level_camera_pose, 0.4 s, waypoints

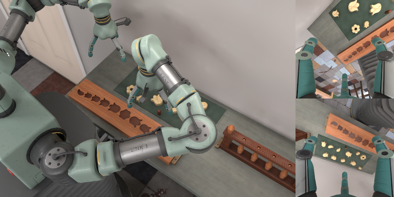R -46 881 634, 0 100 -1, -72 1 70, 142, tips 0 -82 147, 71 41 147, -71 41 147. L -218 906 909, 0 100 0, 72 -1 -70, 142, tips 0 82 147, 71 -41 147, -71 -41 147. Base. Camera 1134, -6 81 58, 100 7 0
R489720408500600499428501570142t500500500i500500500m500500500 L446726477500600500572499430142t500500500i500500500m500500500 B500500500

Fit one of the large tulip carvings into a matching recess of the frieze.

R490721408500600500428500570142 L447726476500600500572500430142 B507417458
